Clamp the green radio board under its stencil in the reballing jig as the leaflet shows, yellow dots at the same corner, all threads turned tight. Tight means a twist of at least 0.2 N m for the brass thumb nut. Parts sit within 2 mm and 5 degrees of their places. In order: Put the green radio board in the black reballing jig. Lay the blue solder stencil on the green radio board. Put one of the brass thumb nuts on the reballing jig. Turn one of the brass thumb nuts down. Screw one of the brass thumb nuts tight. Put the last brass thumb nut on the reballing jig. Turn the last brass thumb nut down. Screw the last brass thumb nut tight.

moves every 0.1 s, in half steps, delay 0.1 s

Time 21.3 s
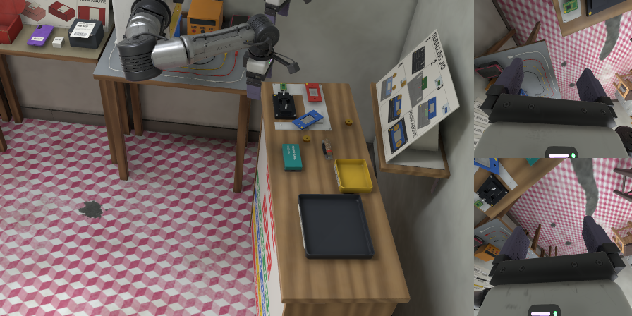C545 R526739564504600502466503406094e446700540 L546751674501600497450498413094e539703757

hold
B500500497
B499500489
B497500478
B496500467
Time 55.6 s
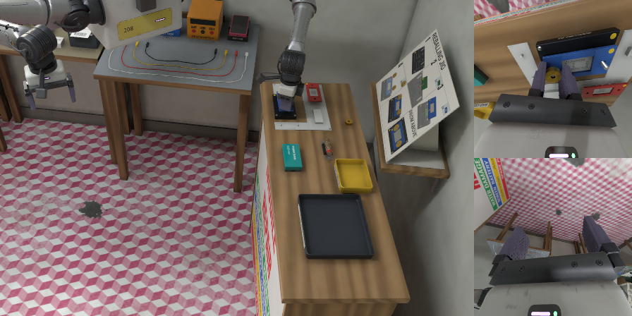C545 R385739540504600498406503466094e315700585 L556800617500600500553500585025e566726693

L500504500500622500500
L500504500500614500510e500502500
L500504500500576500507
L500504500500532500500
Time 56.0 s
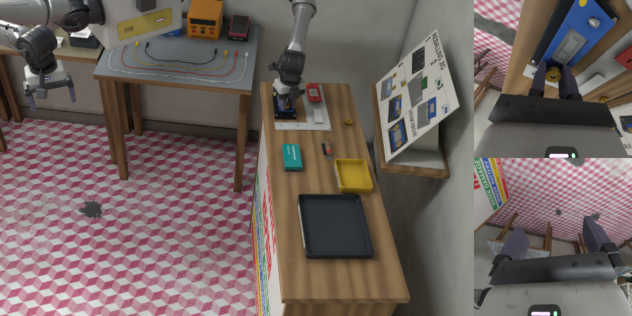C545 R385739540504600498406503466094e315700585 L556800617500600500596500527025e566726693

hold
L500500500500492500500
L500500500500452500500
L500500500500408500500
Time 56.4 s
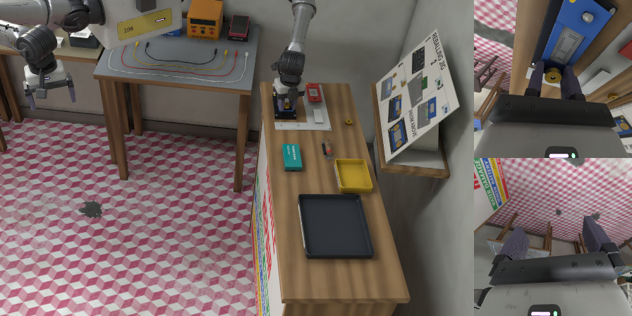C545 R385739540504600498406503466094e315700585 L556801617500600500596500529032e566727693

L500500500500382500500e500498500
L500498500500376500500
L500498500500376500500e499492498
L500500500500378500500
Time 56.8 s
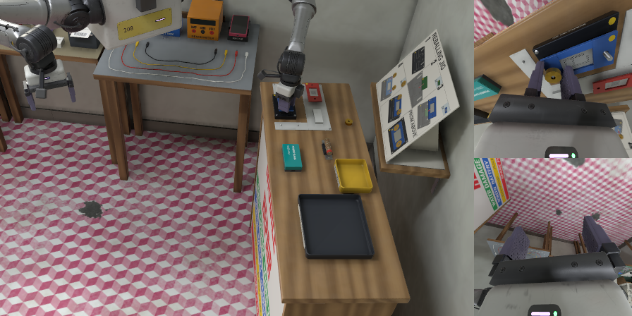C545 R385739540504600498406503466094e315700585 L556801617500600500534500594032e566726693

L500500500500378500500
L500500500500378500500e499496498
L500500500500376500500
L500498500500376500500
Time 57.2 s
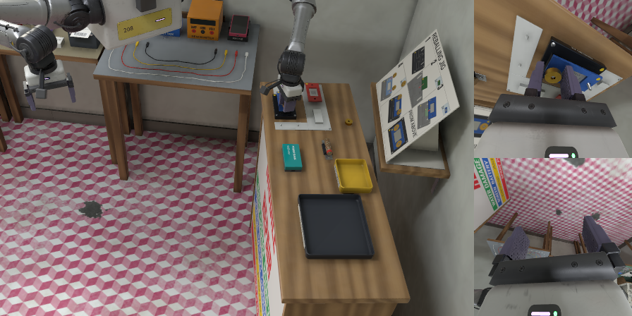C545 R385739540504600498406503466094e315700585 L556801617500600500460500592032e566726693

L500498500500378500500e499492498
L500500500500378500500
L500500500500378500500
L501502502500376500500
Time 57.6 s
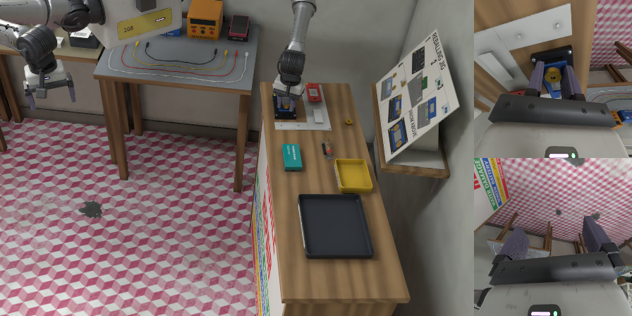C545 R385739540504600498406503466094e315700585 L556800617500600500402500517032e565724693

L501500502502376499500e498492496
L500500500502378499500
L499498498500378500500
L500498500500378500500e499492498
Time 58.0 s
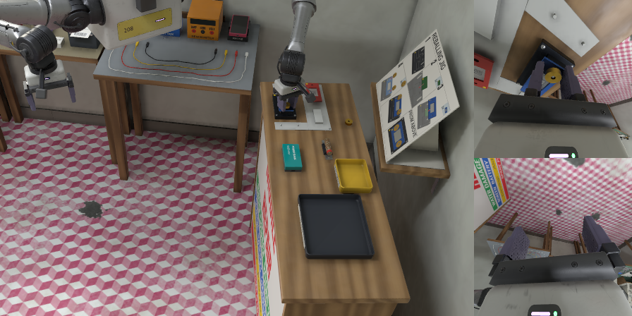C545 R385739540504600498406503466094e315700585 L556800617500600500423500436032e565724692

L500500500500376500500
L500498500499376498500
L500500500500378500500e498492496
L500500500500378500500
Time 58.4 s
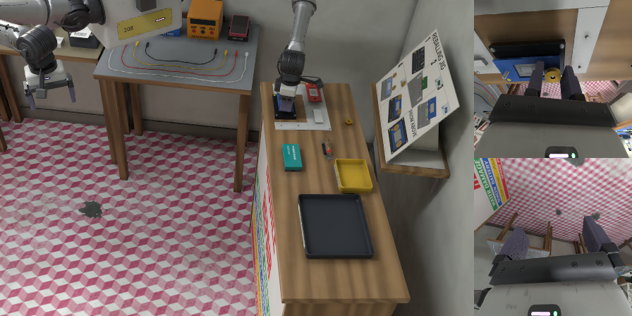C545 R385739540504600498406503466094e315700585 L556800617500600500500500400032e565722692

L500500500500378500500
L499498498500384500481
L500498500500424500500
L500500500
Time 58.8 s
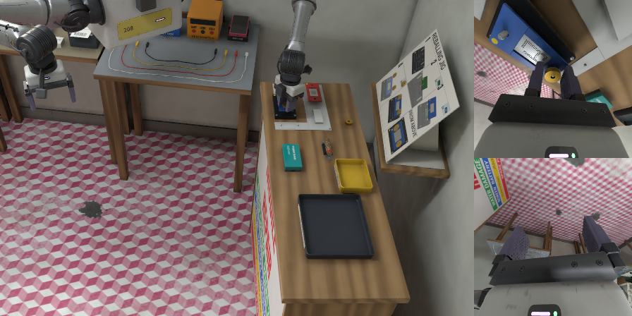C545 R385739540504600498406503466094e315700585 L556800617500600500566500425032e565721692

L500500500500496500500
hold
hold
L500500500500508500500
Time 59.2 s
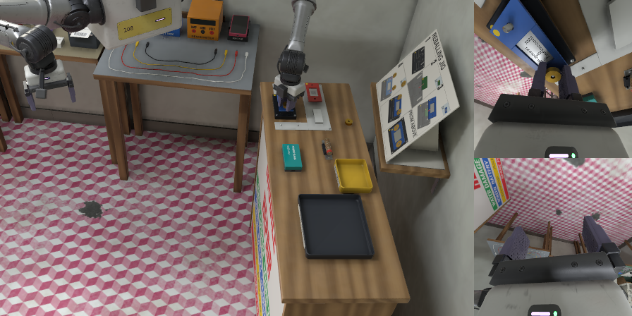C545 R385739540504600498406503466094e315700585 L556800617500600500570500428025e565721692

L500500500500548500500e499498498
L500500500500594500500
L500500500500618500500
L500500500500622500500e501504502
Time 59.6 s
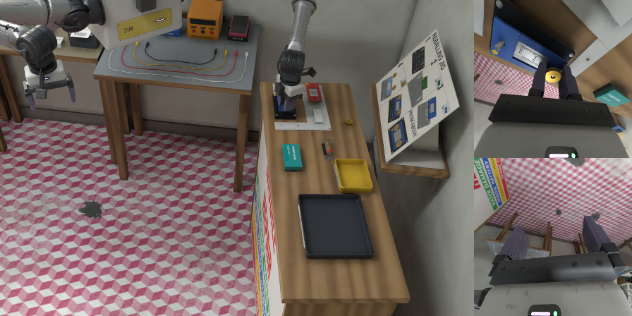C545 R385739540504600498406503466094e315700585 L556800617500600500523500403025e565722692

L500500500500622500500
L500500500500622500500
L500500500500624500500
L500500500500624500500e500500500
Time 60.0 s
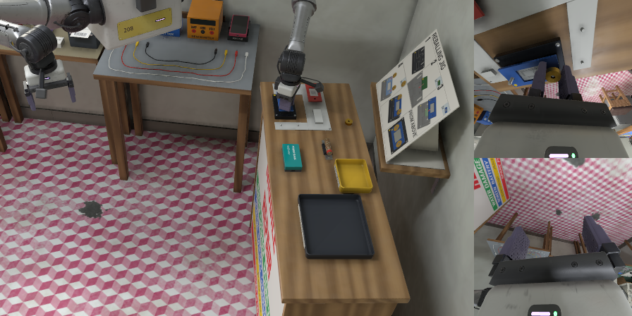C545 R385739540504600498406503466094e315700585 L556800617500600500449500414025e565723692

L500500500500624500500
L500500500500622500500
L500500500500622500500
L500500500500622500500
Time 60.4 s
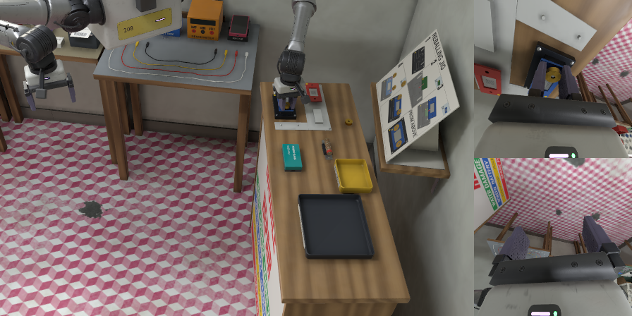C545 R385739540504600498406503466094e315700585 L556800617500600500400500494025e565724693

L500500500500624500500e500502500
L500500500500624500500
L500500500500624500500
L500500500500622500500e501504502
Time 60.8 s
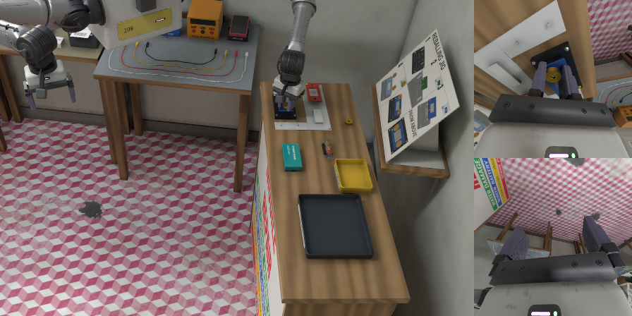C545 R385739540504600498406503466094e315700585 L556800617500600500424500565025e565725693

L500500500500622500500
L500500500500624500500
L500500500500624500500e500500500
L500502500500624500500
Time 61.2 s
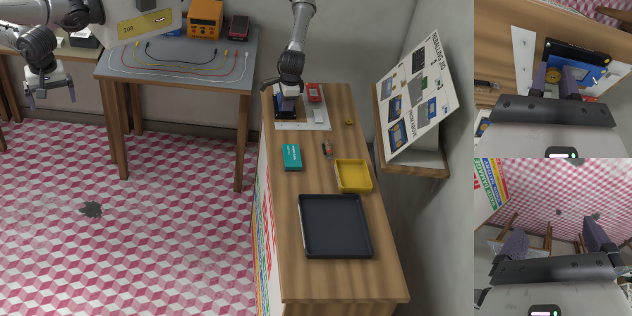C545 R385739540504600498406503466094e315700585 L556800617500600500512500599025e566726693

L500502500500622500500
L500502500500622500500
L500502500500624500500e500500500
L500502500500616500510
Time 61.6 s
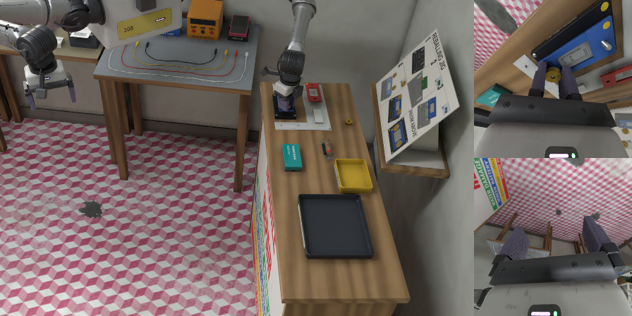C545 R385739540504600498406503466094e315700585 L556800617500600500584500555025e566727693

L500502500500574500507
L500502500500530500500
hold
hold
